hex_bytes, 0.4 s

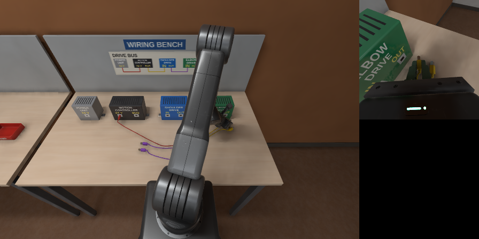R 284 736 645, 59 67 44, 59 2 -81, 12. Base. Head 0 48. Camera 777, 0 74 67, 100 0 0

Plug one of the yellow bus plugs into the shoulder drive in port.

75865B4D2AB98697AAFFC800800800800800
